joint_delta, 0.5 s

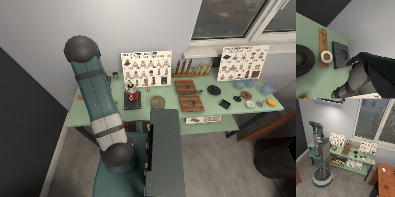R joints 64 41 109 -7 -26, 312 -511 134, -22 -16 -96, 73 -68 -5, 58, tips 15 -3 124, 15 96 125, 7 43 74. Torso joints 719. Base. Head -86 54. Camera -55 100 861, 4 -58 -81, -100 -7 0

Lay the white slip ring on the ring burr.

R421644393407412499t500500500i500500500m500500500
